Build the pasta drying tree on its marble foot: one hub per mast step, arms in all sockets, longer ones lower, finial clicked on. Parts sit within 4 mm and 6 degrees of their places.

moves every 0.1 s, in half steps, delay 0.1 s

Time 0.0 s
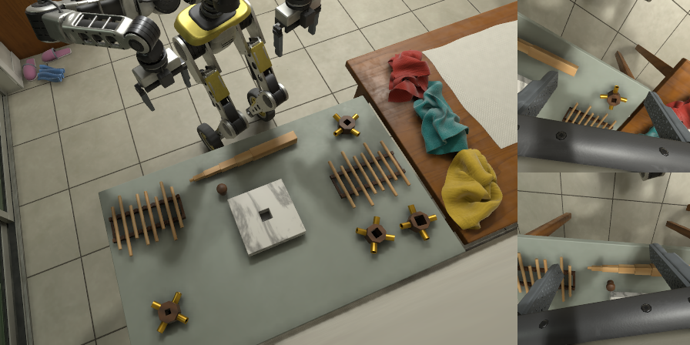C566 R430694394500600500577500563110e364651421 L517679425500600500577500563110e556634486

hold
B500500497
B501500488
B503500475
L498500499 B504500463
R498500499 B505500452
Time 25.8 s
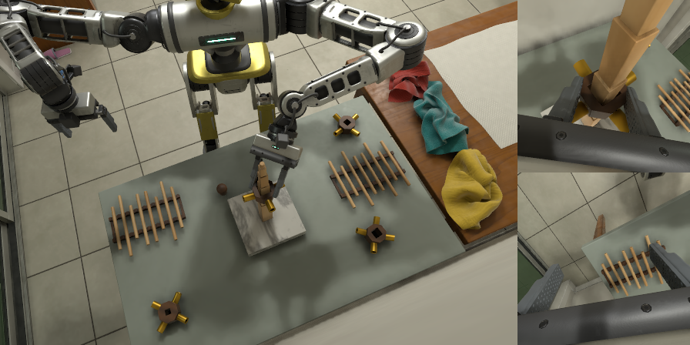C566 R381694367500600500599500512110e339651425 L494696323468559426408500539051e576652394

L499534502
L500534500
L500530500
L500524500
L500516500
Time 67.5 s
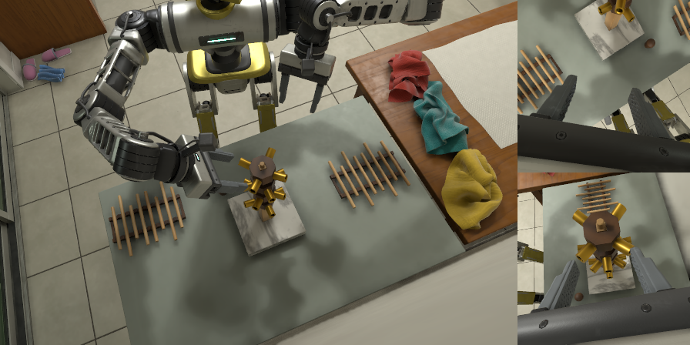C566 R480662320564574520540489409066e403658355 L516671368486593466408500539067e586642414

R408590496460472527460
R407590501460466534483
R407592505460462537500
R406592510459458538500
R410590514457456539500
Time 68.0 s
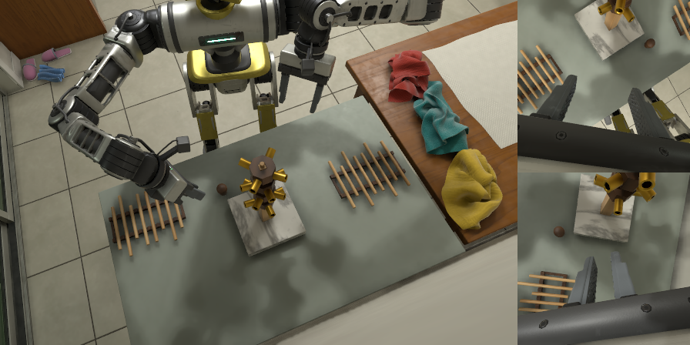C566 R455687319540592503569472433019e383667359 L515671368486593466408500539067e586642415

R414590519459452538500
R420592525463448536500
R425592529465446533500
R432592533469444527500
R440594538473444523500
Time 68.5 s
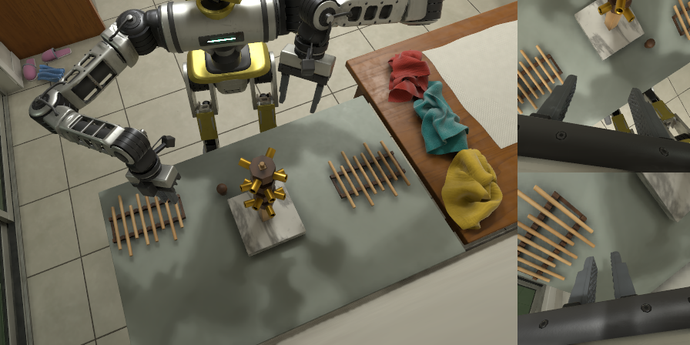C566 R432712324512597477597484483019e364675371 L515671368486593466408500539067e586642415

R449592539479448518500
R460584537485454512500
R473568528491466506500
R485548516498480503500
R495528508499490502500
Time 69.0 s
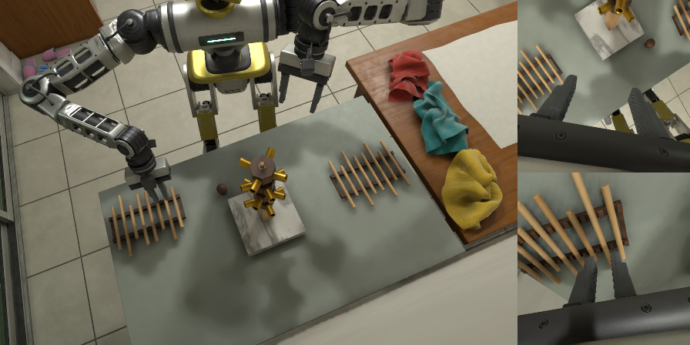C566 R419736334512593464596499530019e350680388 L515671368486593466408500539067e586642415

R499512502
hold
hold
hold
hold
R501518491e504500493
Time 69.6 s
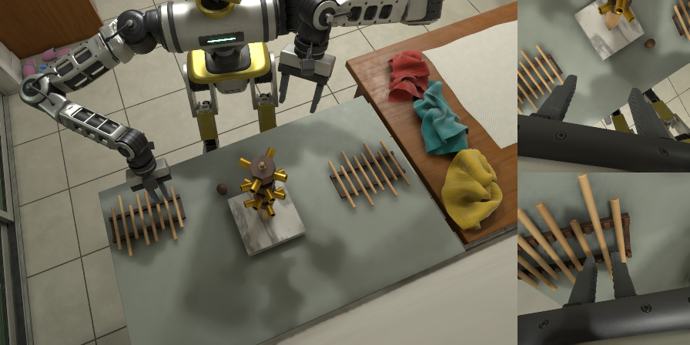C566 R418739335513593464594500534019e349681390 L515671368486593466408500539067e586642414

R503538483502500501500
R507546481
R506546483
R504536486
R503524492
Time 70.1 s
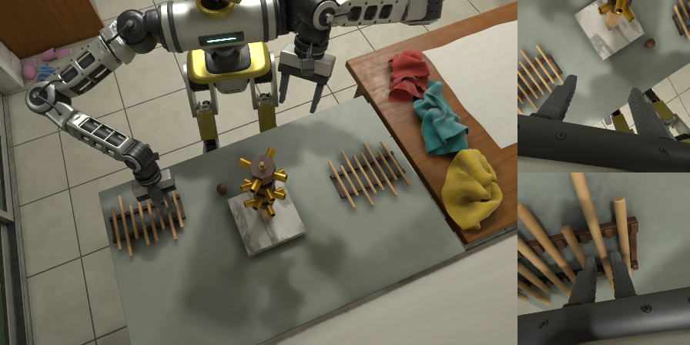C566 R419748331512593465594500534019e352684386 L515671368486593466408500539067e586642414

R502512497
hold
hold
R500500500500500500481
hold
hold
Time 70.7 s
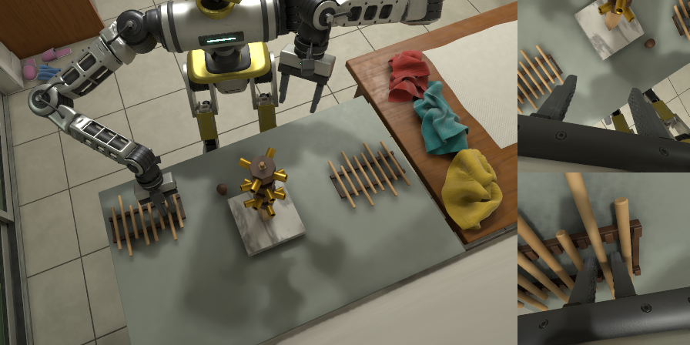C566 R420752330512593465594500534014e353685385 L515671368486593466408500539067e586642414

hold
hold
hold
R500480500
R503460502
R515450510502500497500
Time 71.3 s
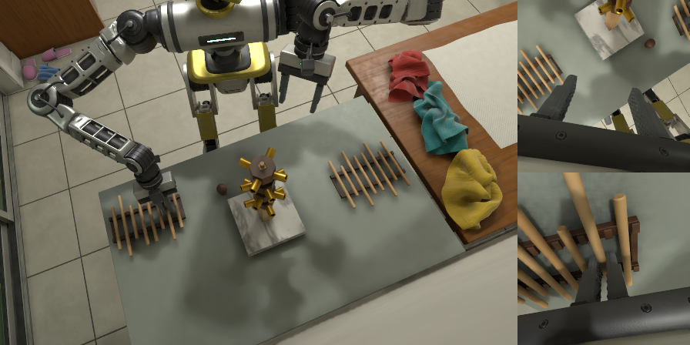C566 R420749330512593465594500534008e353685385 L515671367486593466408500539067e586642414

R534448517506498494500
R565448529512494496500
R592446541517494496500
R602442548518494495500
R603440551519496493500e564486436
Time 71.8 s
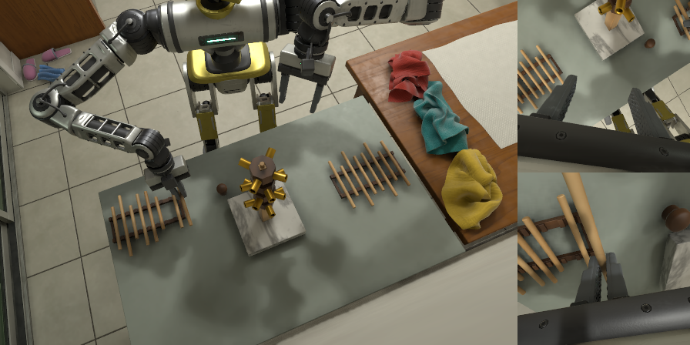C566 R433736336517595473593494536008e358683379 L515671368486593466408500539067e586642414

R601438554519498493500e569486439
R597434556517500492500e572488446
R592432560516504489500e569484454
R588432563516504486500e565480461
R584434565513506482500
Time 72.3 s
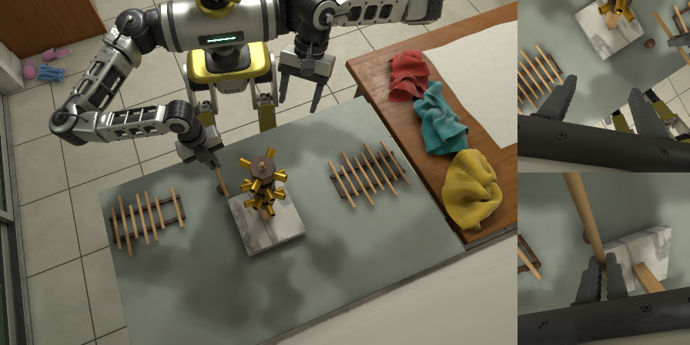C566 R463716354525596490592479534008e377679363 L515671368486593466408500539067e586642414

R576440560510508480500
R558454539506506483500
R541474517504504486500
R528492494
R517502477
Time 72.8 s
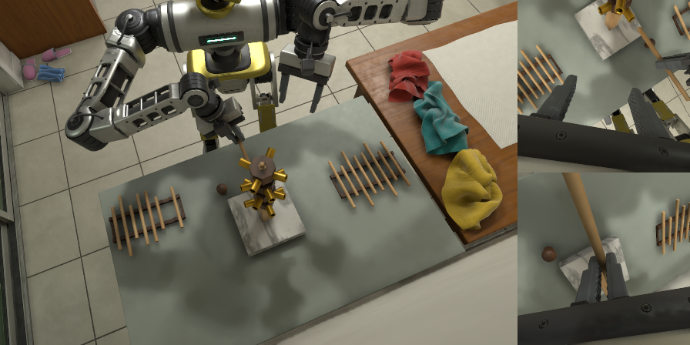C566 R479704364538592495589464527008e390675357 L515671368486593466408500539067e586642414

R507504481501500498500
hold
hold
hold
hold
R500498496
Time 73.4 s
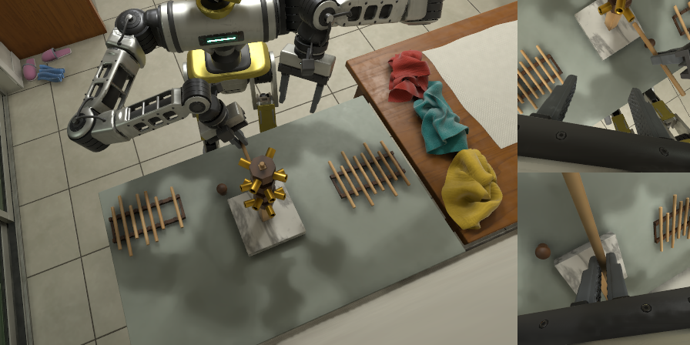C566 R481704361539592496589463527008e391676357 L515671368486593466408500539067e586642414

R503498492
R504500490
R505502489
R505502489498500499500
R504502490
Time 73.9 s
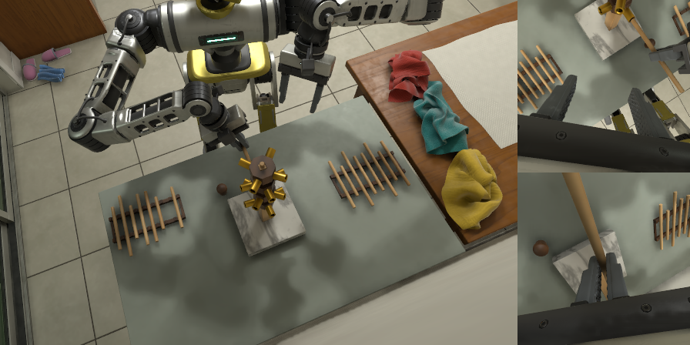C566 R481704359539592496589463527008e391676357 L515671368486593466408500539067e586642414

R504502490
R504502490
R504502490
R504502490
R504502490
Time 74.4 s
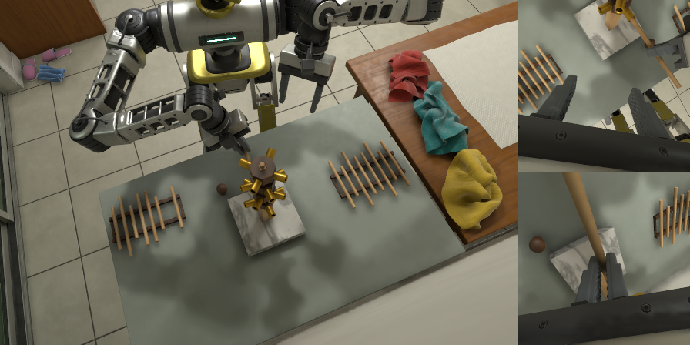C566 R483705356539592495589463527008e392676357 L515671368486593466408500539067e586642414

R504502490
R504502490
R504502490
R504502490
R503502492
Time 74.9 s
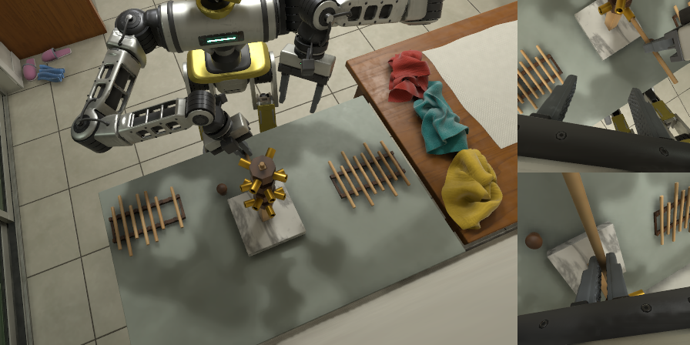C566 R484706354539592495589463527008e393677356 L515671368486593466408500539067e586642414

hold
R501500498
hold
hold
R500500500500500500521
hold
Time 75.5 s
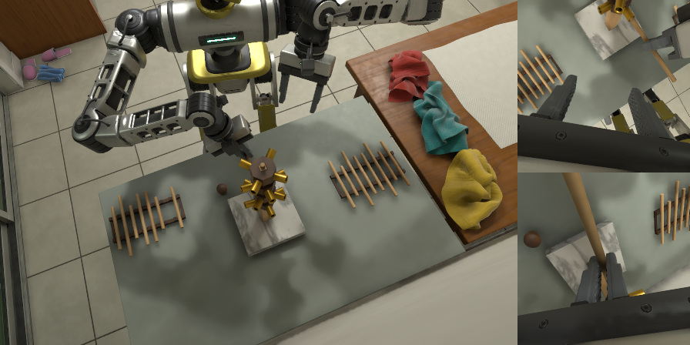C566 R484706353539592495589463527009e393677356 L515671368486593466408500539067e586642414

hold
hold
R498496499
R493482500
R485466502
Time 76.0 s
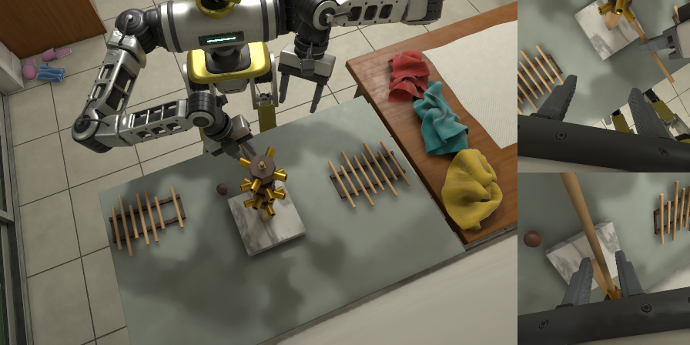C566 R484705353539592495589463527029e393677356 L515671368486593466408500539067e586642414

R480458502500502500500
R476458497502506497500
R471476486508522491500
R464498475514538485489
R455516462520552484500
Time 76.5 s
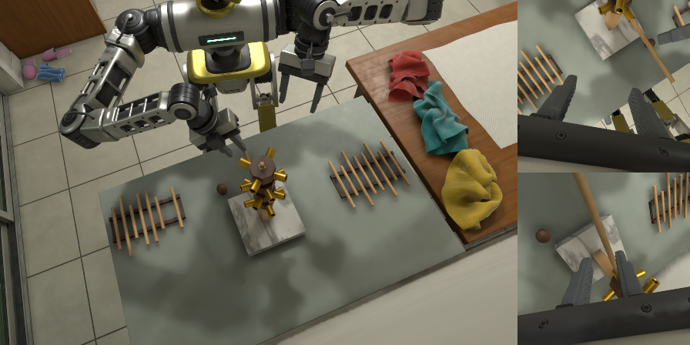C566 R477696351543590494590458515027e388673358 L515671368486593466408500539067e586642414

R448526455524562484500
R444532453527566484500
R442534454527566484500
R438536456527564484500
R435536457527564484500
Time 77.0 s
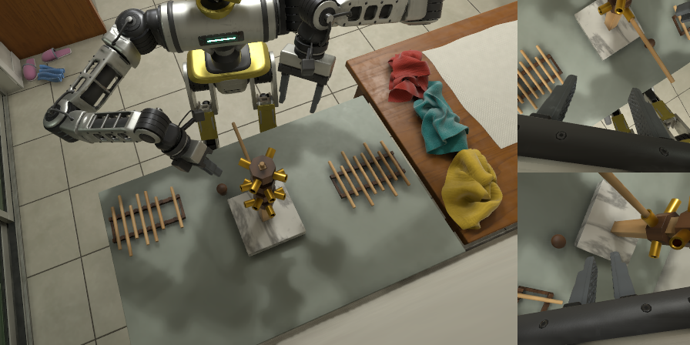C566 R462704339551585487572449453018e371680367 L515671368486593466408500539067e586642415

R433536460528566482500
R432536462528566482500
R428534464524564480500
R424534466523564479500
R421534471522564476500
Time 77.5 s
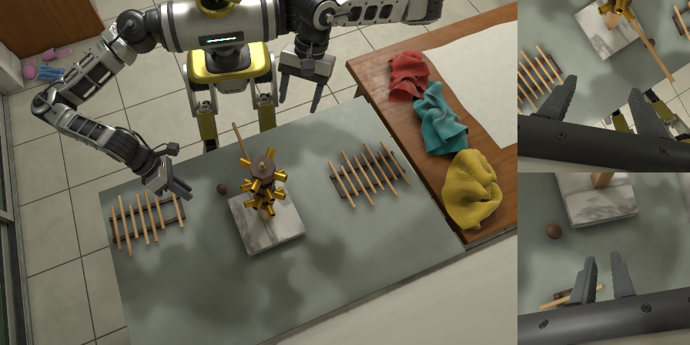C566 R443714328554580475519459411018e357685381 L515671368486593466408500539067e586642415

R419534475520566475500
R415534477519566477500
R412534482517566477500
R407536486514568478500
R401538492513568480500
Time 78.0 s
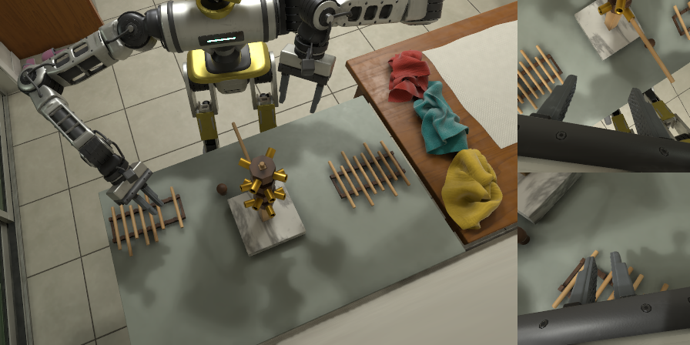C566 R419724321550574455454479414018e345682398 L515671368486593466408500539067e586642415

R397540499512568481500
R398540504512566484500
R409538509512558489500
R423536513511548493500
R446530511509532496500
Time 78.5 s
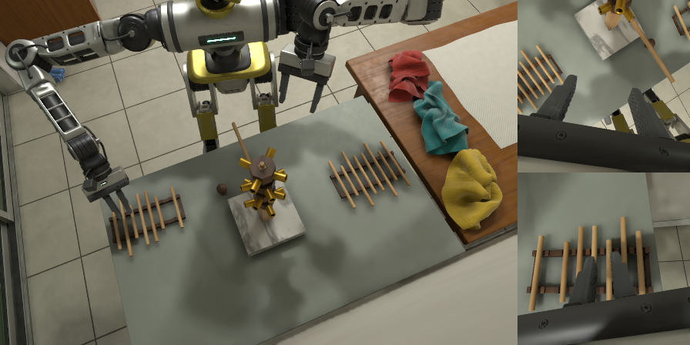C566 R393734322529574440411497454018e339673412 L515671368486593466408500539067e586642414

R468522506506520499500
R485514502503510499500
hold
R500500500
hold
hold
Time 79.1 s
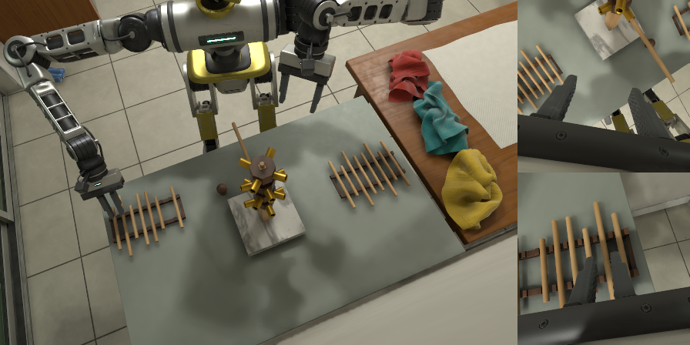C566 R386738323522576439406500466018e338671414 L515671368486593466408500539067e586642414

hold
R504520493
R507540485
R508550484
R506546483
R504536486
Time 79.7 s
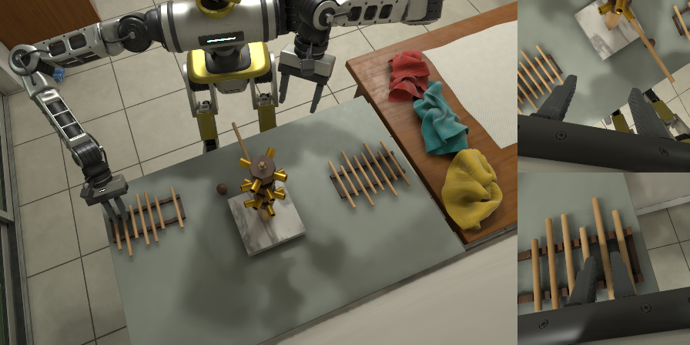C566 R388745321522576439406500466018e340676410 L515671367486593466408500539067e586642414

R504524490
R502512497
hold
hold
R500500500502500501481
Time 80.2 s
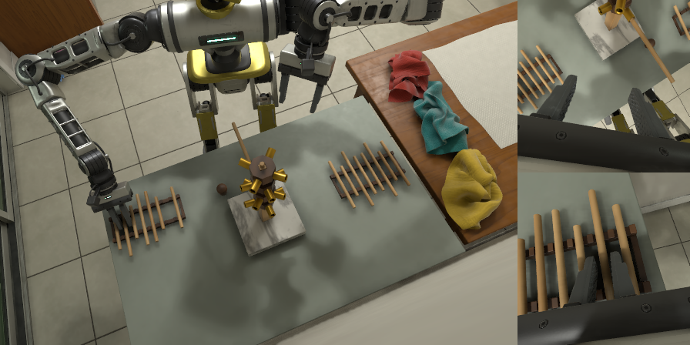C566 R389751318522576439406500466018e341681408 L515671368486593466408500539067e586642414

hold
hold
hold
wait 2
R500480500
R503460499500498500500
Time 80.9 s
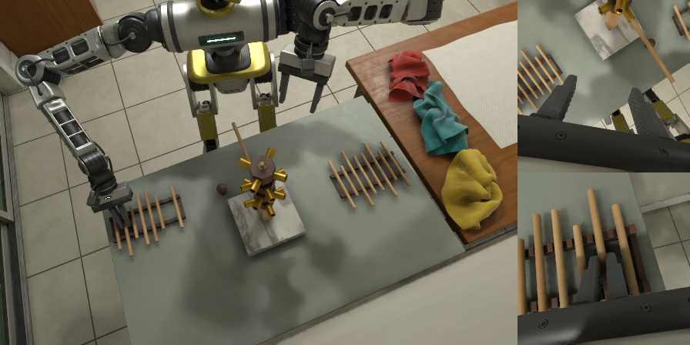C566 R389751318521577440406500466008e341681407 L515671368486593466408500539067e586642414

R514452492497488505500
R535454486495476511500e502492485
R563456483494458517500e510506469
R588454477492442521500
R604452481490432520500
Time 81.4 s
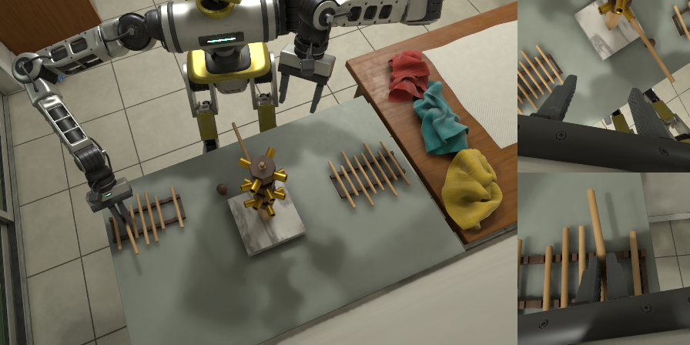C566 R396739316526577442414491449008e341679405 L515671368486593466408500539067e586642414

R612444483488426519500
R613436486486424519500
R611430489487424518500
R608426490488424516500
R603424487486424515500
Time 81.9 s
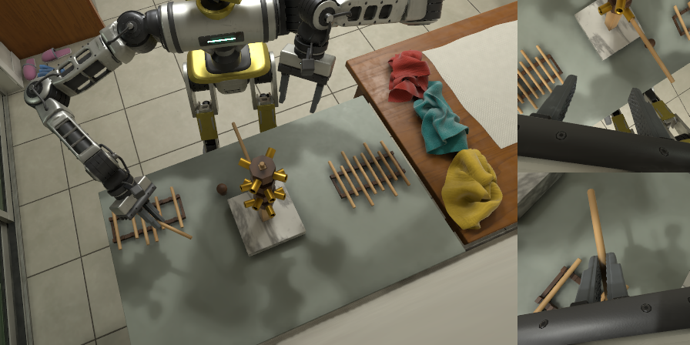C566 R426723312547578459469471409008e351684387 L515671368486593466408501539067e586642414

R593426483487428513500
R583432484491432511500
R571450488495446511500
R559470492496462510500
R545490500497480505500
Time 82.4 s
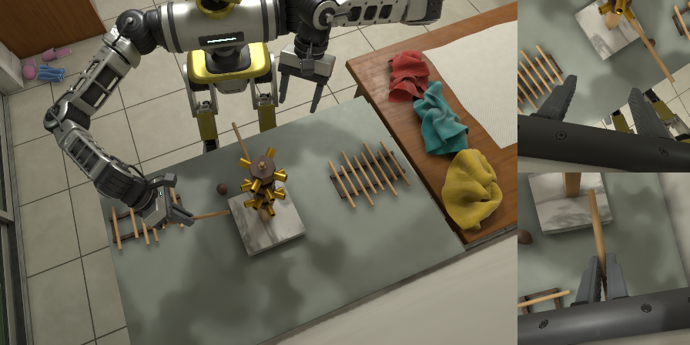C566 R451705308556582487533463413008e373681366 L515671367486593466408501539067e586642414

R533502507499494502500
R517504506
R505502503
hold
hold
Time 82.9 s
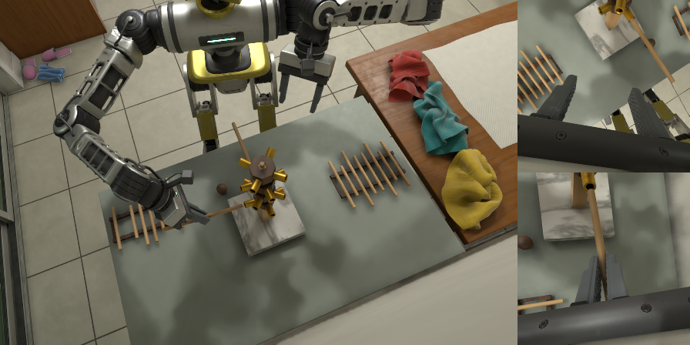C566 R459704309555583491542463417008e379679362 L515671368486593466408500539067e586642414

hold
R503502499501500498500
R507502500
R511502502
R511502505
R511502505
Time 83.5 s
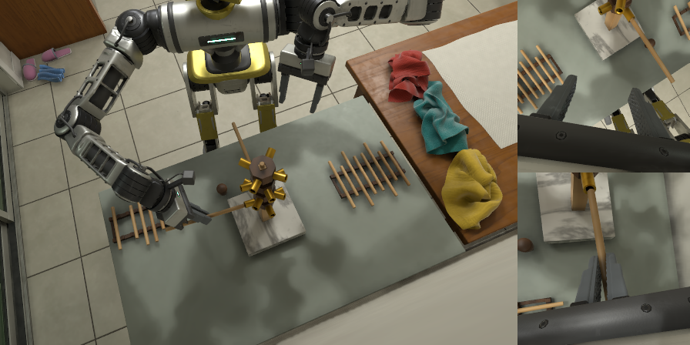C566 R460704309556583491541463417008e380680362 L515671368486593466408500539067e586642414

R510502504
R510502504
R510502504
R510502504
R508502505
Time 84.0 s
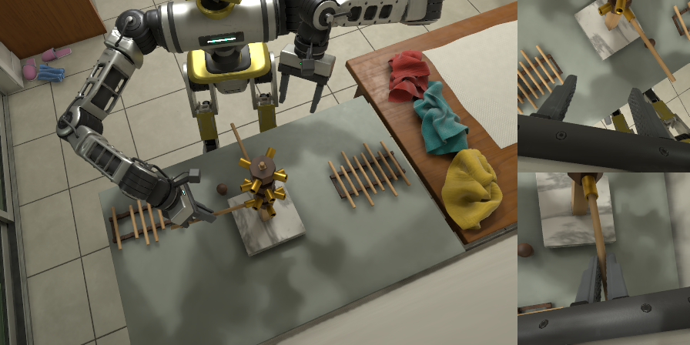C566 R463705310556583491541463417008e381680361 L515671368486593466408500539067e586642414

R508502505
R510502504
R510502504
R510502504
R508502503
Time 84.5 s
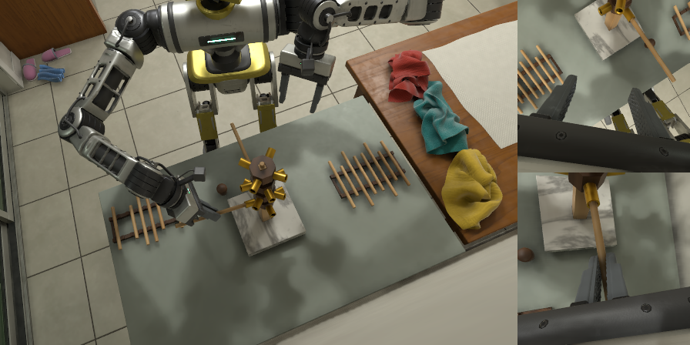C566 R465705312556583491541463417008e382681361 L515671368486593466408500539067e586642414

R508502503
hold
hold
hold
R500500500500498500521
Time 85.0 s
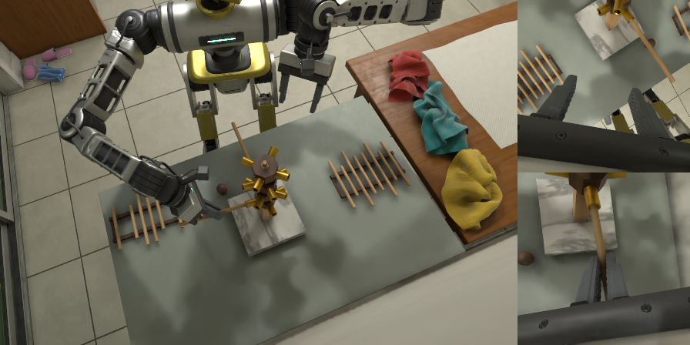C566 R467706312556583491541463417008e382681361 L515671368486593466408500539067e586642414

hold
hold
hold
R494492501 L507506497503496499500
R485478502 L518516490506490499500
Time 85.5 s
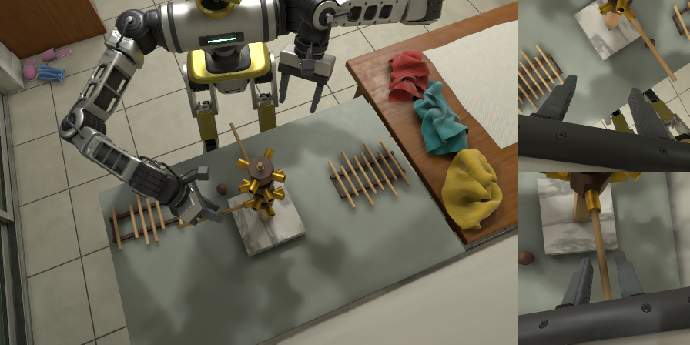C566 R467706312556583492542463417029e383681361 L515671368486593466408500539067e586642414

R476464501 L535536482510484499500
R470454502 L555558476514476497500
R468442501 L568576474517472496460
R468428494 L574588476518472495460e516536515
R475432491 L577596480519472493470e515534514
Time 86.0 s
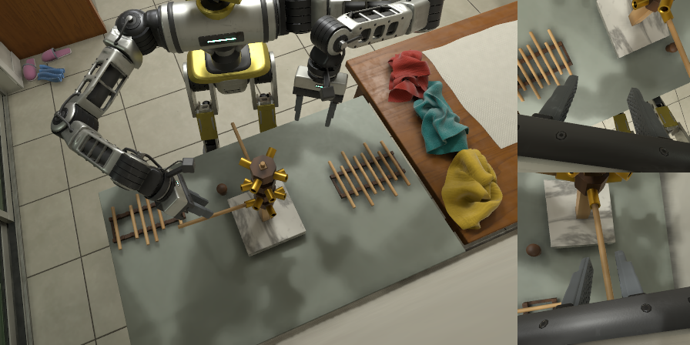C566 R461697313556583491542463417029e379676361 L525681363492596472403499525064e589649416

R482450491 L574598483516472493500e511534512
R490472494 L573600485513472494500
L572600487513472494500
L574600488514472497500
L571598488513470499500
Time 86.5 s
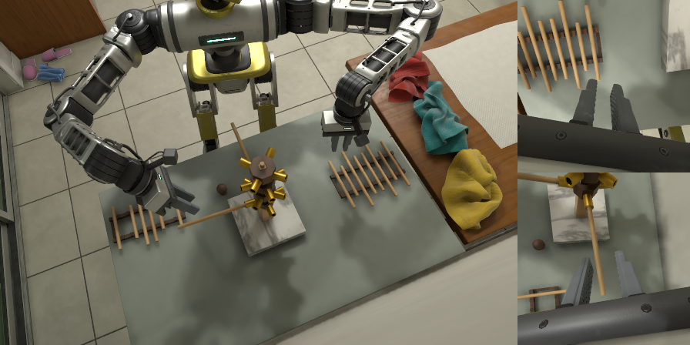C566 R456683311556583492542463417029e379670361 L548711358503599489400503496019e592659419

L567594491511468502500
L560586491507466504500
L546568491504472505500e500512500
L528548494502482504500
L512526496501490503500
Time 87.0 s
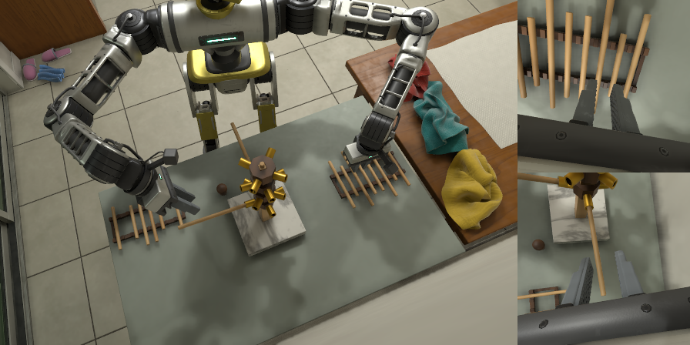C566 R456683311556583492542463417029e379670361 L565735355502600500405502467019e593665420

L504512498
hold
hold
hold
L499520502
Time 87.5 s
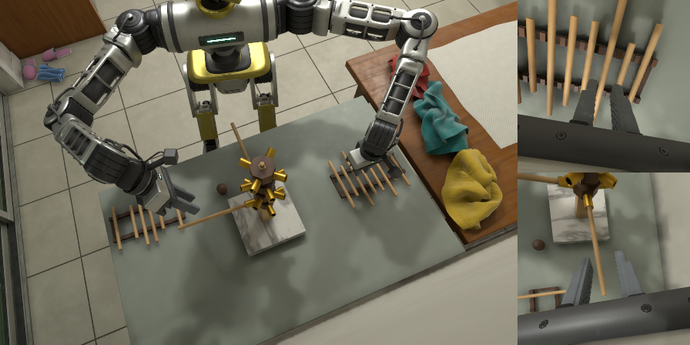C566 R456683311556583492542463417029e379670361 L567739355501600500407501463019e593666419

L498542503499500502500
L496552502
L497550501
L500540500
L500526500
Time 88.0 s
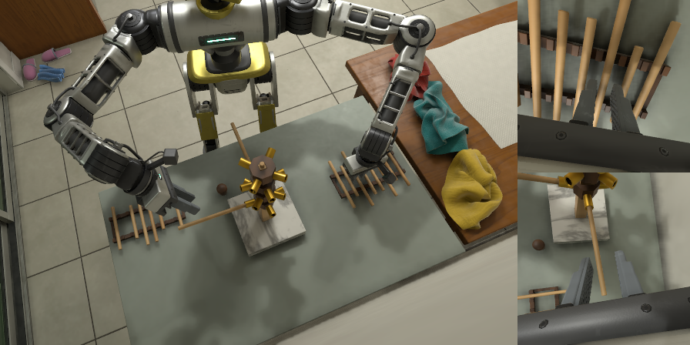C566 R456683311556583492542463417029e379670361 L566750355500600500407500463019e592669418

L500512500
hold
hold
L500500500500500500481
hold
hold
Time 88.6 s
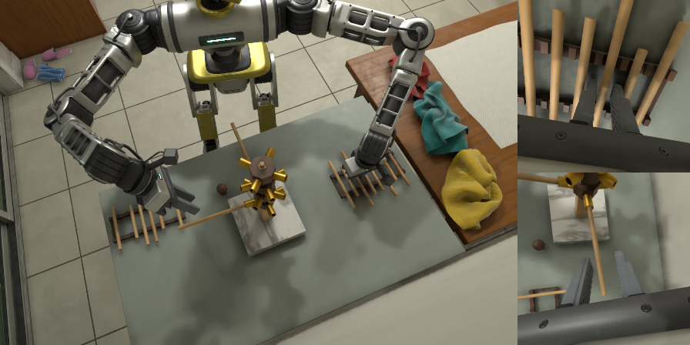C566 R456683311556583492542463417029e379670361 L566753355500600500407500463009e592670417

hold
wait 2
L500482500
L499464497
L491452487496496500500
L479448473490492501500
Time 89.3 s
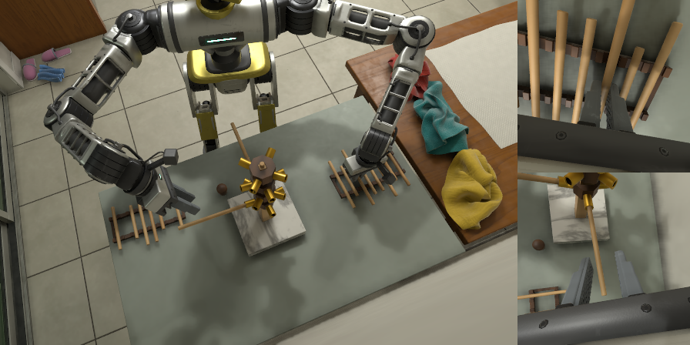C566 R456683311556583492542463417029e379670361 L566749355500600499407500463009e592669418

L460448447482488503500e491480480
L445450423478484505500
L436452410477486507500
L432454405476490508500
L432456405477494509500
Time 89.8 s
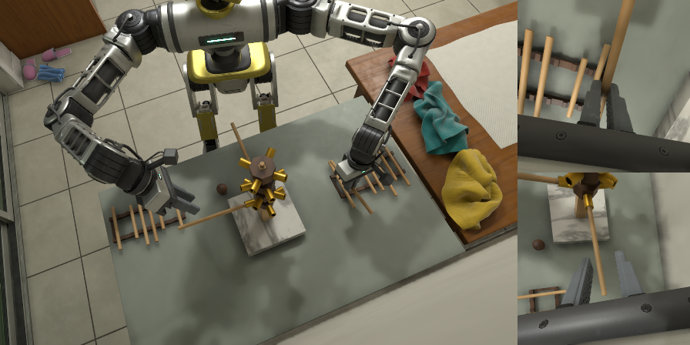C566 R456683311556583492542463417029e379670361 L554735338498599483412490454009e589665410

L432456405481498512500
L432456405483502515500e457488440
L432454405482504517500
L432452405483508520500
L431450407485512524500
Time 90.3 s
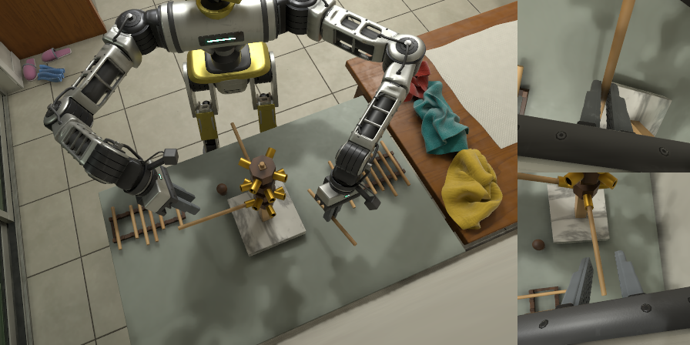C566 R456683311556583492542463417029e379670361 L536722312486593466415471456009e578663393

L430448409486518526500
L431446411484520530500
L436450422484522533500
L442454438487524532500
L454466464490520527500
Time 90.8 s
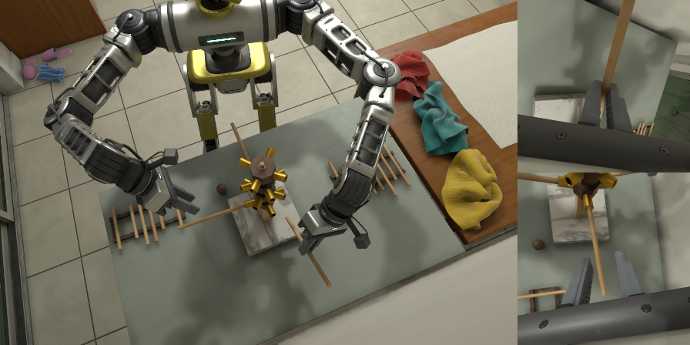C566 R456683311556583492542463417029e379670361 L517708288457580459421444475009e562667379

L464480489493514519500
L479494511
L486502522e527500517
L494504517e520498510
Le507496504
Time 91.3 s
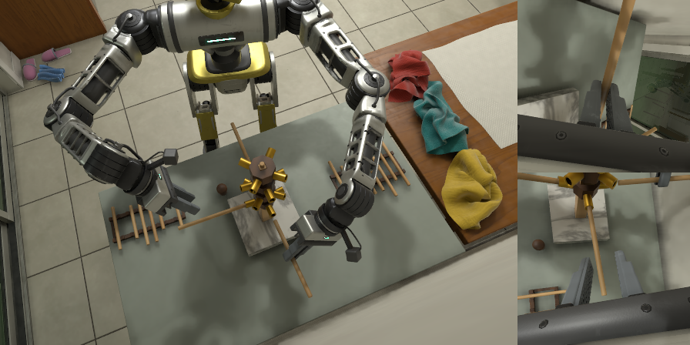C566 R456683311556583492542463417029e379670361 L508703285441571460428432487009e558670377

hold
hold
hold
L502502504
L503504507502498501500
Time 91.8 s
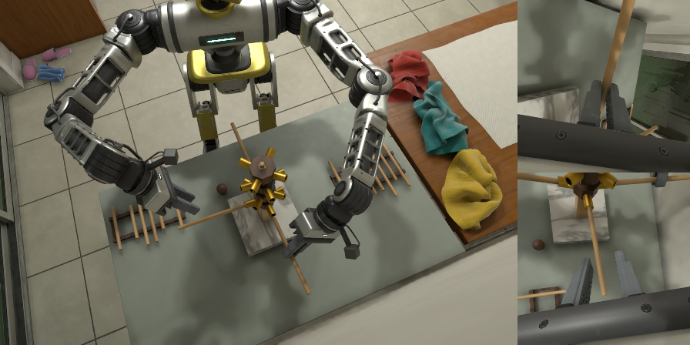C566 R456683311556583492542463417029e379670361 L508704286441571460428432487009e559670377

L502504508
L499504509
L497502508500498500500
L497502508
L496500510
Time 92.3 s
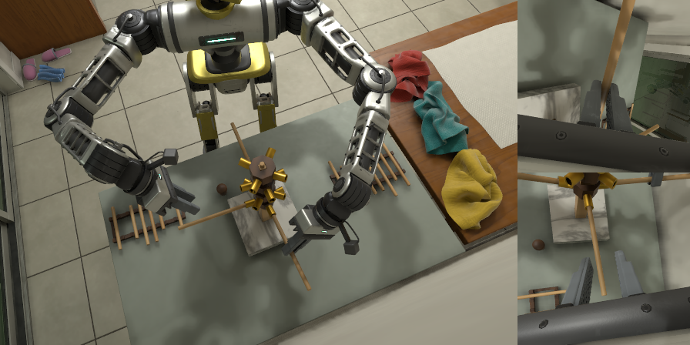C566 R456683311556583492542463417029e379670361 L508705288442571460428432485009e562670379

L496502510
L496502510
L496502510
L496502510
L496502510
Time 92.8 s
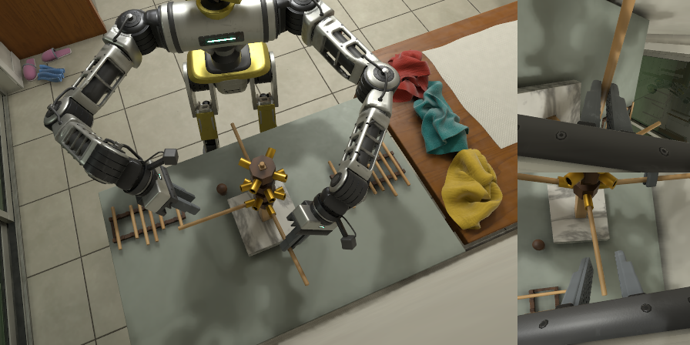C566 R456683311556583492542463417029e379670361 L506705291442571460428432485009e564670380

L496502510
L496502510
L495502508
L496502510
L497502508
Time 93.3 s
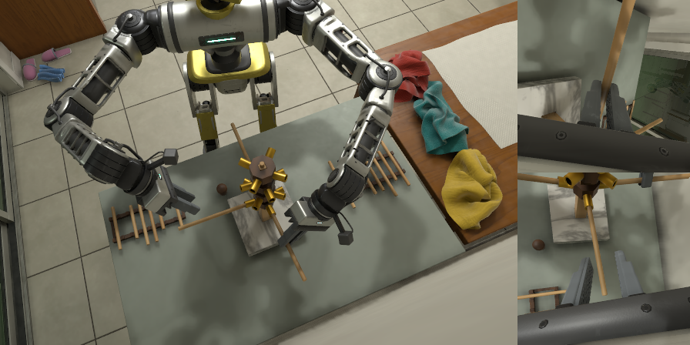C566 R456683311556583492542463417029e379670361 L505706293442571460428432485009e566670382

L498502506
hold
L499500502
hold
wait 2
L500500500500500500521
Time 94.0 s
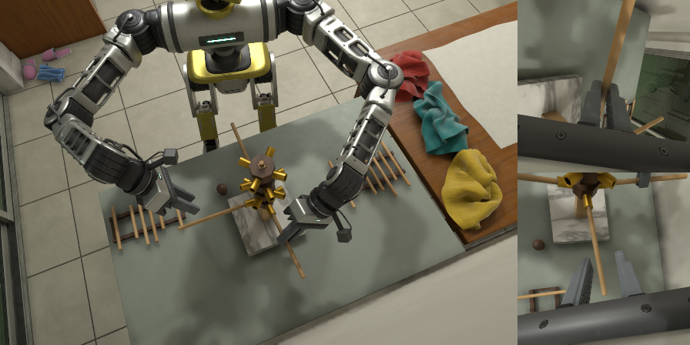C566 R456683311556583492542463417029e379670361 L505706295442571460428432485009e567671382

hold
hold
hold
L507492504
L518478513
